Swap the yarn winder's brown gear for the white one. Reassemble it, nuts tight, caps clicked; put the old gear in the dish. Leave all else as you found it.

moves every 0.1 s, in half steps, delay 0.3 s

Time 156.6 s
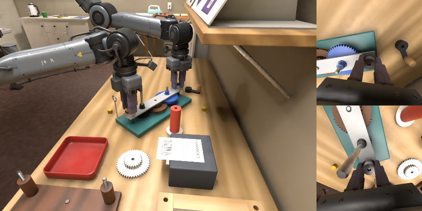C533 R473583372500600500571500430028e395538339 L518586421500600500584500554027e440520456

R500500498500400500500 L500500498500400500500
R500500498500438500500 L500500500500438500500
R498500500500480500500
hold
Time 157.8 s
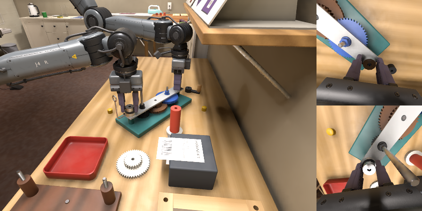C533 R473583372500600500600500503033e390539343 L518586421500600500518500598037e434524453

R500498500500608500500 L502498500500608500500e532476514
R500498500500608500500 L500500500500608500500
R500502500500600500483 L500500500500600502483
R500500500500558500500 L498500500500558502500
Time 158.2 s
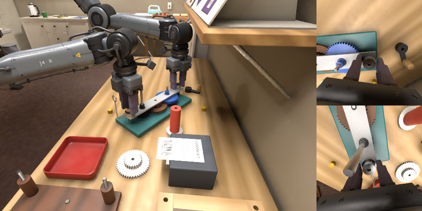C533 R473583372500600500562500421037e393538340 L518586421501600500590499544037e438521455

R500500498500514500500 L500498500500512500500
R500500498500494500500 L498502498500494500500
R500500498500484500491 L500500498500484500500
R500500500500448500500 L500500498498448500500
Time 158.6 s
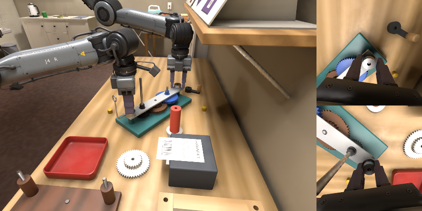C533 R473583372500600500510500400027e398537337 L518586421500600500599500488036e445516458

R500500500500410500500 L500500498498410500500
R500500500500396500500 L500502498500394500491
R500500500500394500500 L500502498500392500500
R500500500500394500500 L500502498500392500500
